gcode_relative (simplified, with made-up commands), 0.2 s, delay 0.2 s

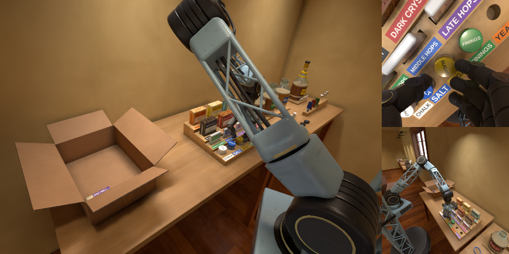R 308 -541 91, -2 -2 -100, -98 -21 2, 29, tips 0 -35 176, 30 23 179, 0 17 175, -30 17 175. Base. Camera 231 338 667, 32 -78 -54, -91 -40 5

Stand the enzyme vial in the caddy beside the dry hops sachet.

G91 G1 X0.0 Y-0.1 Z0.9 A0.0 B0.0 C0.0 S21.2
M100 (index) 0.0 -3.9 -0.6
M100 (middle) 0.0 -3.9 -1.7
M100 (ring) 0.0 -3.9 -1.7
